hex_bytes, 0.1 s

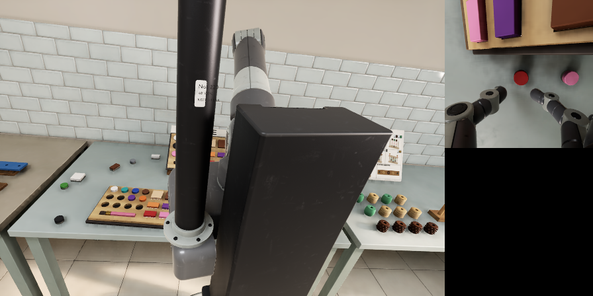R 169 639 1030, -11 99 4, 1 -4 100, 38, tips 0 -32 176, 30 124 157, 0 29 178, -30 125 157. Base. Camera 689, 5 48 88, 99 -11 0

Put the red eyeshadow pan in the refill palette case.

82680B80E800800800BFC800800800800800800800800800800800800800800800
